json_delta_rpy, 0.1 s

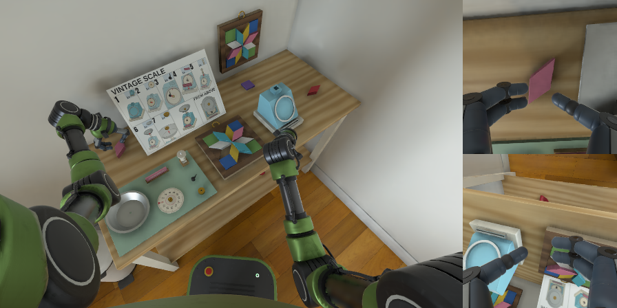R 593 -139 891, 42 7 -90, -73 62 -29, 33, tips 0 -26 130, 12 25 131, -12 25 131. L 575 531 845, 0 0 -100, 51 -86 0, 33, tips 0 25 129, 12 -24 131, -12 -24 131. Base. Camera 101 7 1621, 51 4 -86, 7 -100 0

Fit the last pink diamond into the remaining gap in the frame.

{"left": {"position": {"x": -0.1, "y": -0.1, "z": -5.1}}}
